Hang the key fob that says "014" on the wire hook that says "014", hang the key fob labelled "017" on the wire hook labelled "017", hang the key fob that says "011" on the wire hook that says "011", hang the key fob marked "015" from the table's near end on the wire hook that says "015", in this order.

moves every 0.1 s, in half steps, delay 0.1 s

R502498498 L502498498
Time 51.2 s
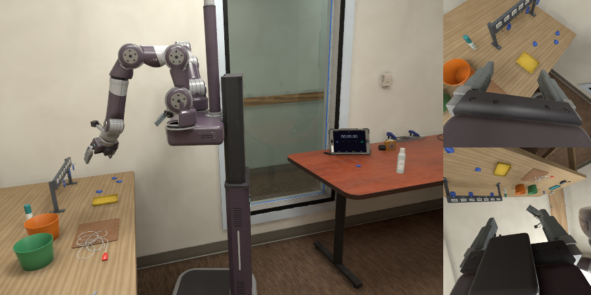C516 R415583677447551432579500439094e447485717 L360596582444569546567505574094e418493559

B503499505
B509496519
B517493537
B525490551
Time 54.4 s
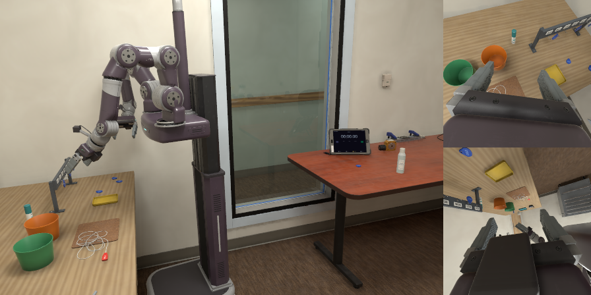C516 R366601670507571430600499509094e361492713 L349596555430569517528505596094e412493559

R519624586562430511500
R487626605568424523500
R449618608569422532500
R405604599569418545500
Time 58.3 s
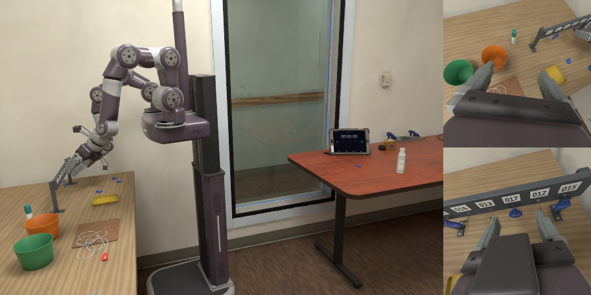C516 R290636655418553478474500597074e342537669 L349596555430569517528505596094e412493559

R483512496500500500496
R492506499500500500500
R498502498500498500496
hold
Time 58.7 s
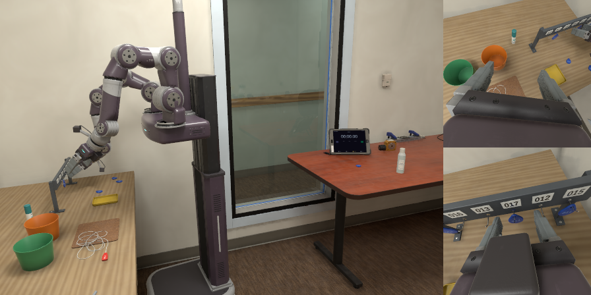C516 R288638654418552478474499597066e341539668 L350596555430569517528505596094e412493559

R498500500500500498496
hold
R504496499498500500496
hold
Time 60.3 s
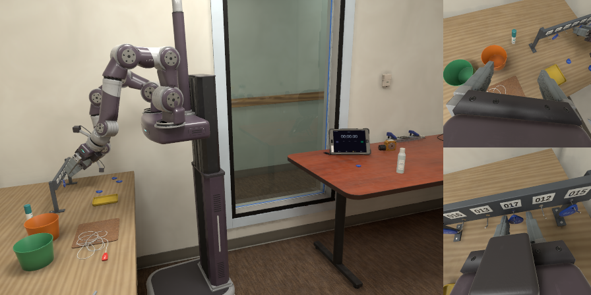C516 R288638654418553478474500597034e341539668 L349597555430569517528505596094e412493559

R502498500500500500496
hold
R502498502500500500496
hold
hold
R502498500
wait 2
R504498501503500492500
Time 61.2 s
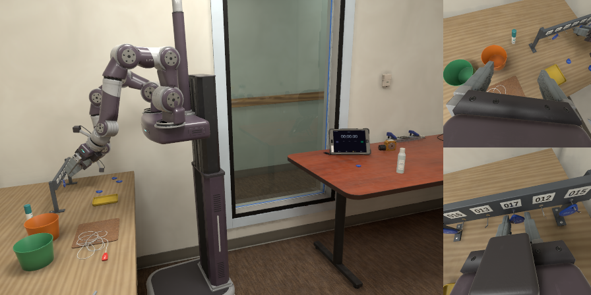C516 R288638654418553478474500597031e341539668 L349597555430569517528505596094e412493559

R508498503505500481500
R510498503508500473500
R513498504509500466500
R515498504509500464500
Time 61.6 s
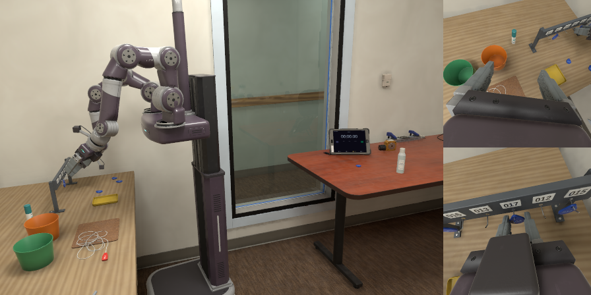C516 R289638655427566481474500597031e340531667 L349597555430569517528505596094e412493559

R517496506509500462500
R517494506509500462500
R515492504509500464500
R515488504508500471500
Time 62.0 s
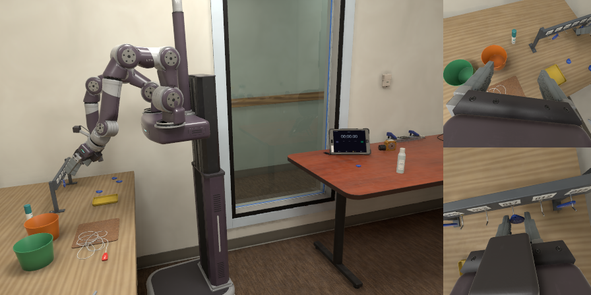C516 R292638656447584486474500597031e340521666 L349597555430569517528505596094e412493559

R519484505505500479500
R525476504503500490500
R530472498500500500500
R531480465496500513500
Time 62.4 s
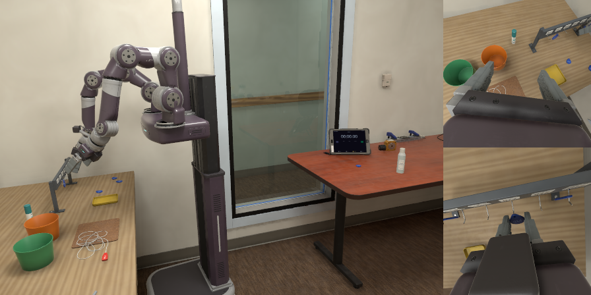C516 R297633656458590489474500597031e341515665 L349597555430569517528505596094e412493559

R528490431494500525500
R527496409494500531500
R528498401494500529500
R528498401
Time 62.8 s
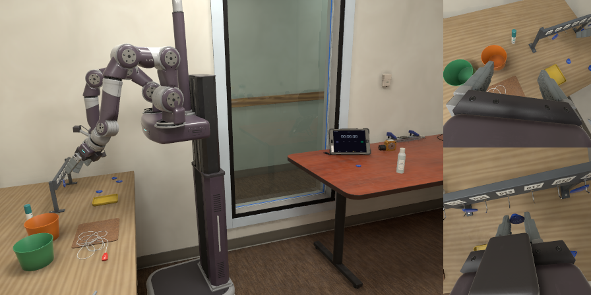C516 R303632641443581486475499597031e346518650 L349596555430569517528505596094e412493559

R528496401498498500500
R526496403502498486500
R525496405506500475500
R520498416508500471500
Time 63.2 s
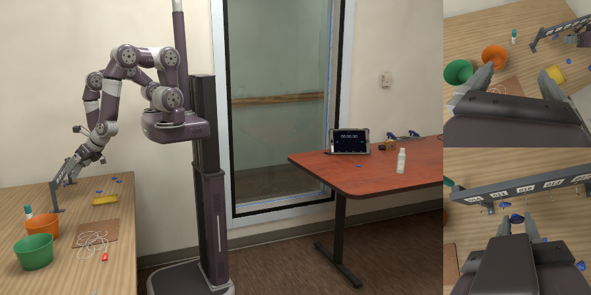C516 R309632620446583486475499597031e352516633 L349597554430569517528505596094e412493559

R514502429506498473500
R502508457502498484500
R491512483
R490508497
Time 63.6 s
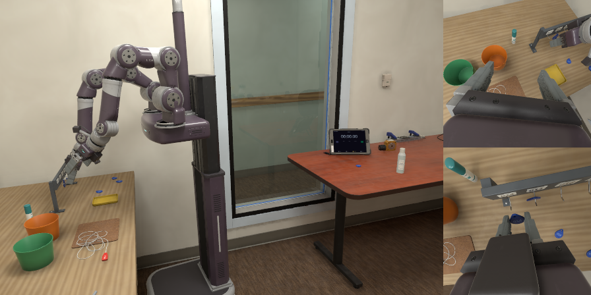C516 R311633607459591490474500597031e352516627 L349597554430569517528505596094e412493559

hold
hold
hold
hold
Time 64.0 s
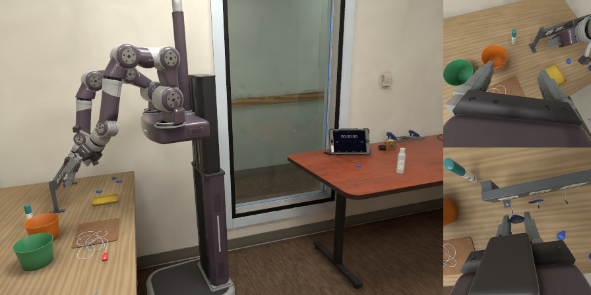C516 R310634606459591489474500597031e352516627 L349597554430569517528505596094e412493559

hold
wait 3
R504498499
R503500495
R501504496
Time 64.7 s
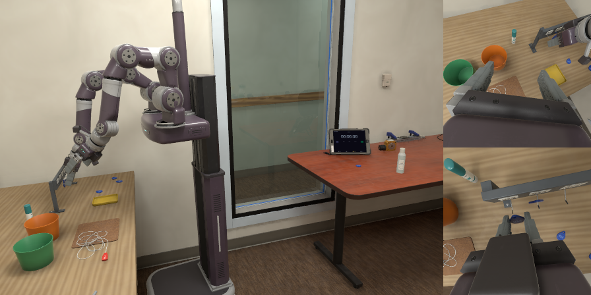C516 R310634606459591489474500597031e352517627 L349597554430569517528505596094e412493559

R498504498
R496504501
R496506501
R496506501
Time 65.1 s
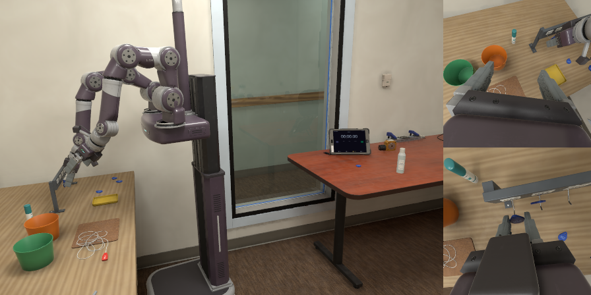C516 R309635605459591489474500597031e351518626 L349597554430569517528505596094e412493559

R494506501
R494504501
R494504499500500502500
R492504499498500514500
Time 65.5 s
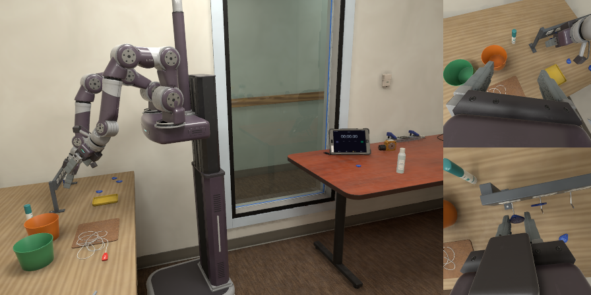C516 R308637605459591489474500597031e351520626 L349597554430569517528505596094e412493559

R490506499494500527500
R488502498491500534500
R487500496489498536500
R487500496489498536500
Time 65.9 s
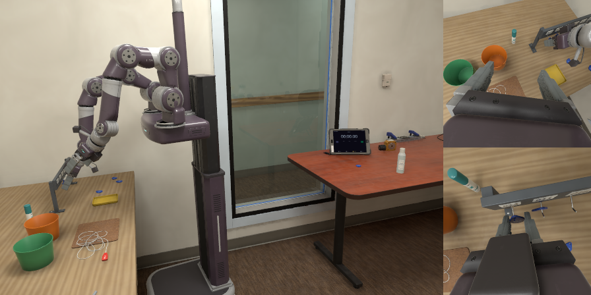C516 R305638604442580485474499597031e354526626 L349597554430569517528505596094e412493559

R490500497490500532500
R494498499494500525500
R496498499496500517500
R498496500497500508500
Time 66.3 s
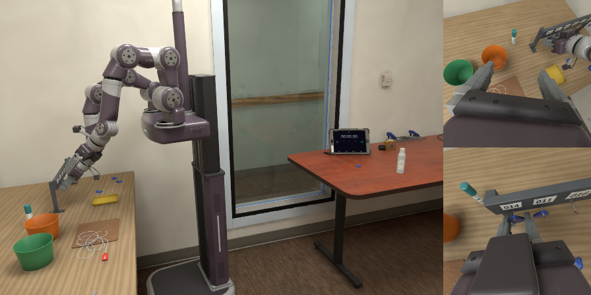C516 R303638604427566480474500597031e356533624 L349597554430569517528505596094e412493559

hold
hold
R502500502
R502500502500500500510
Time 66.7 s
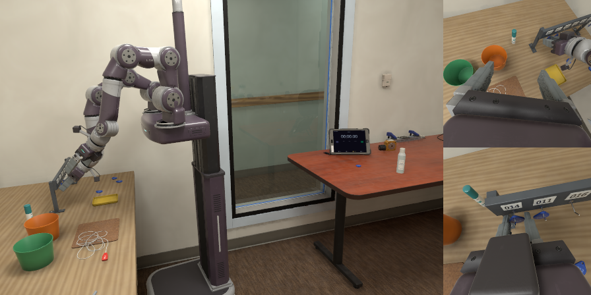C516 R303638604426564480474500597031e356534624 L349597554430569517528505596094e412493559

hold
hold
hold
R502496502
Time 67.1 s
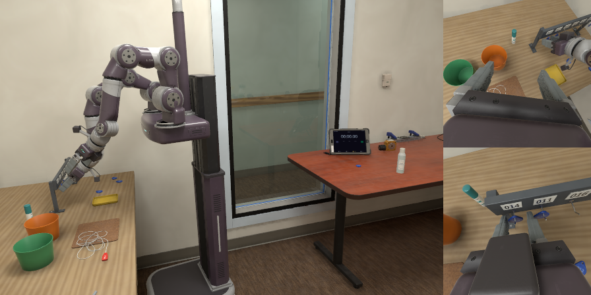C516 R303638604426564480474500597041e356534624 L349597554430569517528505596094e412493559

R508492503
R517486506
R530474510
R538464513
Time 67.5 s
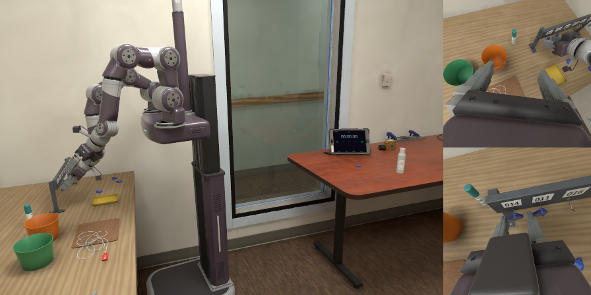C516 R307634605426564480474500597041e357530624 L349597554430569517528505596094e412493559

R544462524501500504500
R538466539499500508500
R520482552496500515500
R502498558494502517500
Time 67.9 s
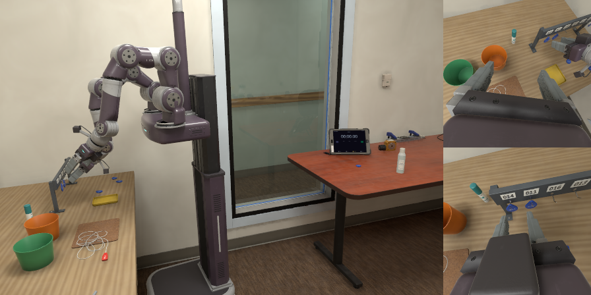C516 R313629612422559479474500597041e359526626 L350596554430569517528505596094e412493559

R495506547496502515500
R496504531
R500502516501500504500
hold
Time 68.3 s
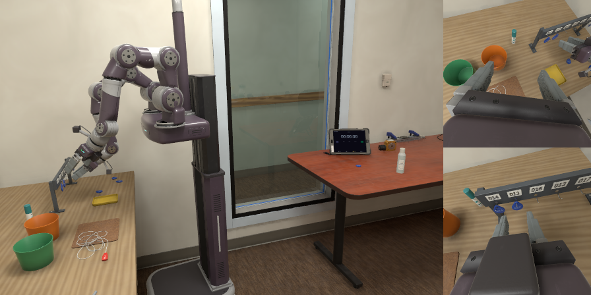C516 R312630619418554479474500597041e357530630 L349597555430569517528505596094e412493559

hold
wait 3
R500498502
hold
R500498502
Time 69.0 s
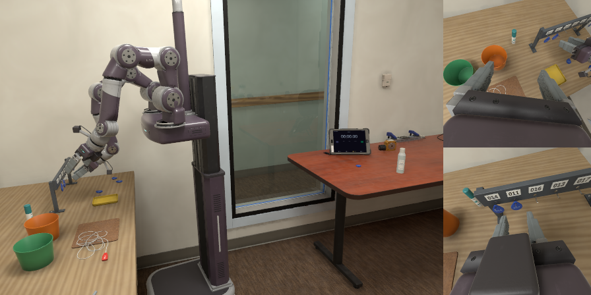C516 R312630619418554479474499597041e357530630 L349597554430569517528505596094e412493559

hold
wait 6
R494504499
R484510498
R467520495498502502500
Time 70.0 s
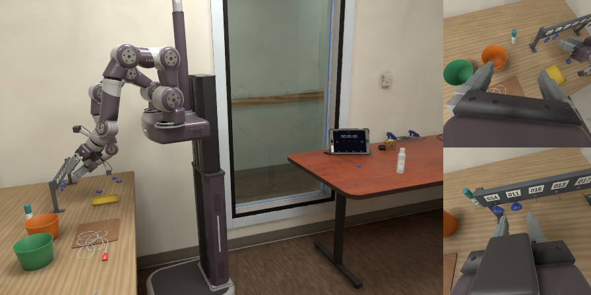C516 R310631619418553479475499597041e356532631 L349597554430569517528505596094e412493559

R456528492
R458526490
R467520493
R475514494
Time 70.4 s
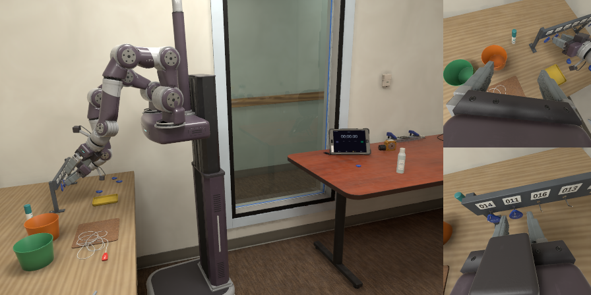C516 R301637617417552479475500597041e353538632 L349597554430569517528505596094e412493559

R483510496
R494506499
R498500500
hold
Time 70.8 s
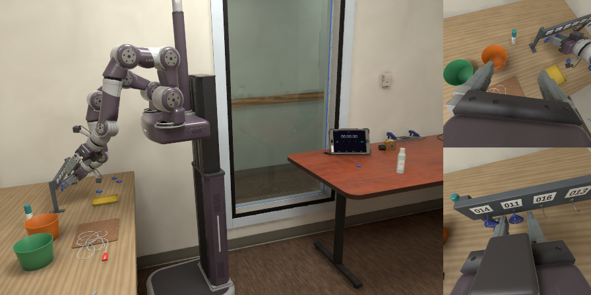C516 R298639616418553479475500597041e352540633 L349597554430569517528505596094e412493559

R502498502500500500496
hold
hold
R500498502498500500496
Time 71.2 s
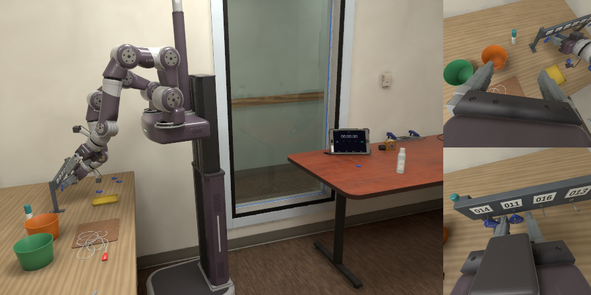C516 R298639616418553479475500597037e352540633 L349597554430569517528505596094e412493559

hold
R502498502500500500496
hold
R502498500500500500496
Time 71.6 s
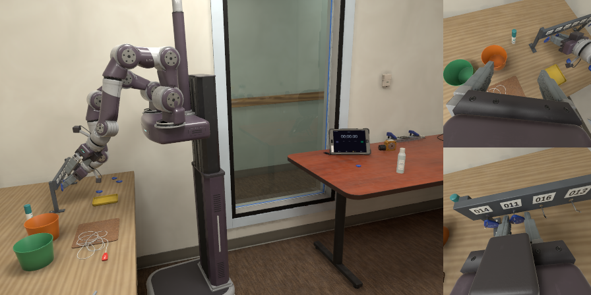C516 R298639616418553479475500597031e352540633 L349597554430569517528505596094e412493559

hold
hold
R500498502
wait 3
R506496501503500490500
R512494502505498479500
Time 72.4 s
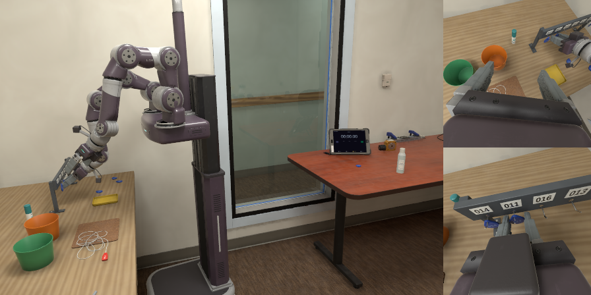C516 R298639616418553479475500597031e352538633 L349597554430569517528505596094e412493559

R515496504508498471500
R515498506509500466500
R517498506509500462500
R517496506509500462500
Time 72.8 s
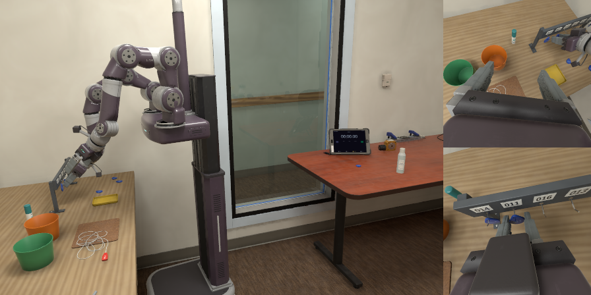C516 R301638617432571482475500597031e350528634 L349597554430569517528505596094e412493559

R517492506511500462500
R515492506511500462500
R517488506508500471500
R519482505503500481500
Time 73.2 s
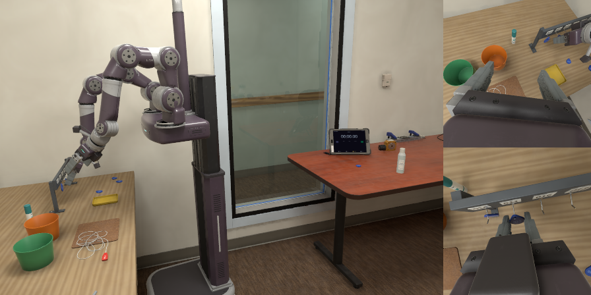C516 R304637618453588488474500597031e348519635 L349597554430569517528505596094e412493559

R522476513501500494500
R524474525499500504500
R511482549495500519500
R494494568492502529500
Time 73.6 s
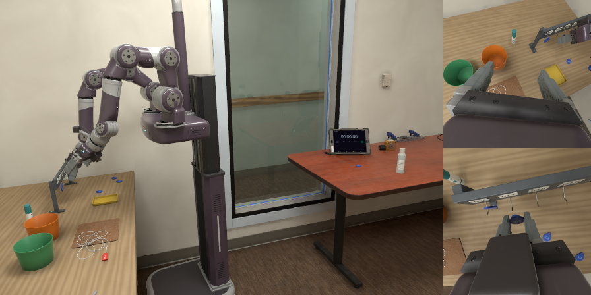C516 R308632622455588488474500597031e350514639 L349597554430569517528505596094e412493559

R484498585492502529500
R481500596495500521500
R480500596500500500500
R481498590505500479500
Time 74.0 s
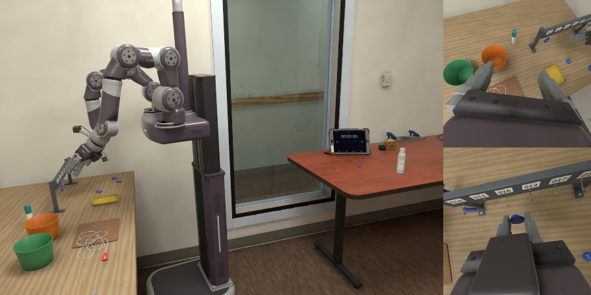C516 R304632640441579484474500597031e346517655 L349597554430569517528505596094e412493559

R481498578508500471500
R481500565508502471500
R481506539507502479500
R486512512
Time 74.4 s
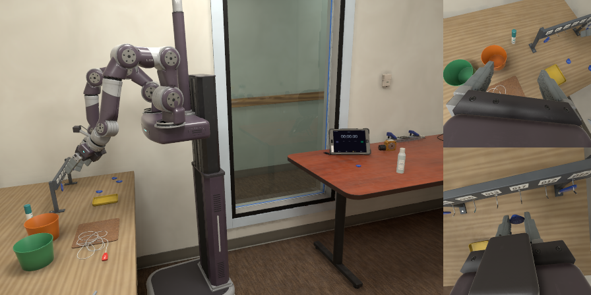C516 R299633656457590488475501597031e342514665 L349596555430569517528505596094e412493559

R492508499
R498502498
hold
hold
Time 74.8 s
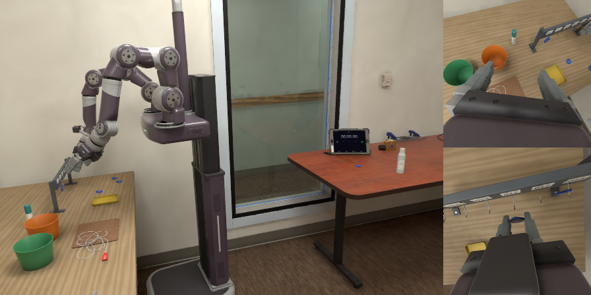C516 R298634656459591489475500597031e341516665 L349597555430569517528505596094e412493559

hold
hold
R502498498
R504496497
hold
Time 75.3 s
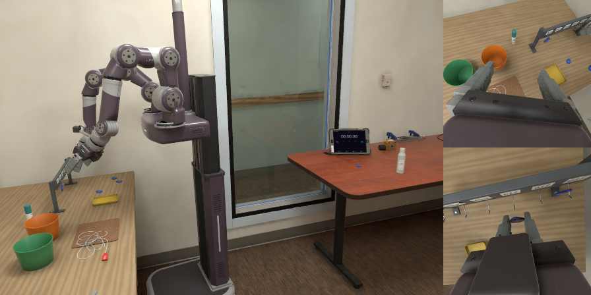C516 R298634656459591489475500597031e342516665 L349597555430569517528505596094e412493559

hold
hold
hold
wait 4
R494502499503500490500
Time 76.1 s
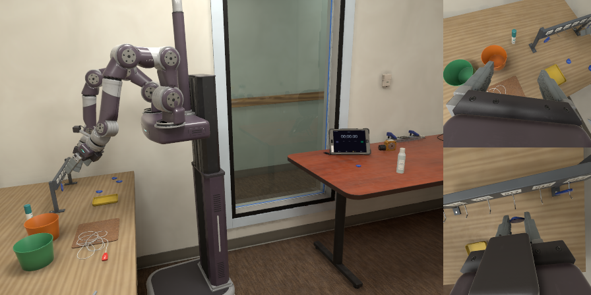C516 R298634656459591489475500597031e342516665 L349597555430569517528505596094e412493559

R488504502505498479500
R488504502504500485500
R492504501
R496502501500500500500
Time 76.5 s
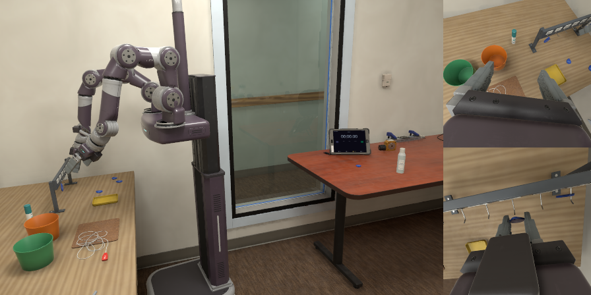C516 R295636656468594492475500597031e338516664 L349597555430569517528505596094e412493559

R498502498
R496504499
R494506499
R494506499
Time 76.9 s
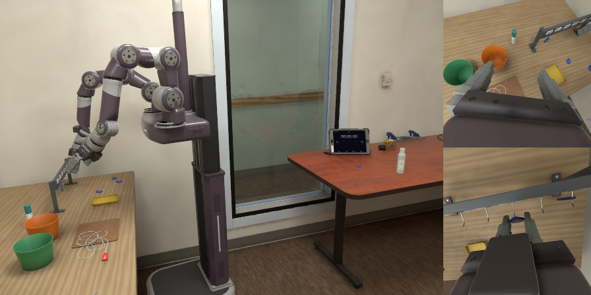C516 R294637656468595491475500597031e337518664 L349596555430569517528505596094e412493559

R493504497500500502500
R491504495496500515500
R491504495494500527500
R490502497491500534500
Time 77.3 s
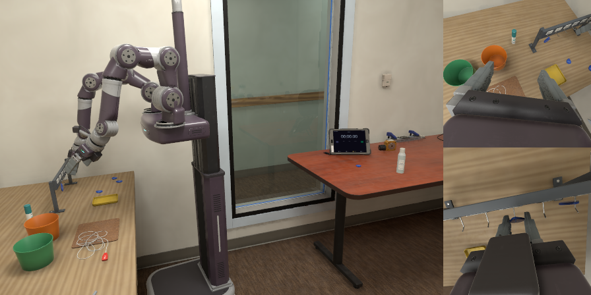C516 R292639655459591489475500597031e340521664 L349597555430569517528505596094e412493559

R488500500491500536500
R486498498491500536500
R488498498493500533500
R493498497494500525500
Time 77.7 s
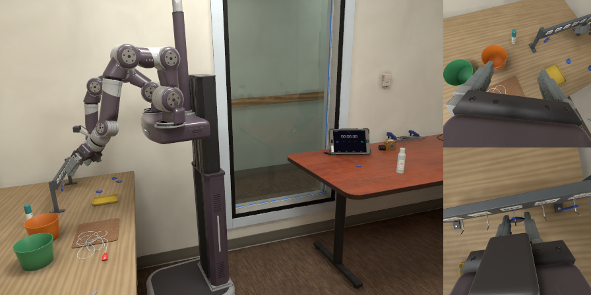C516 R289639654439577484475500597031e342527666 L349597555430569517528505596094e412493559

R498498498496500517500
R500496500497500510500
hold
hold
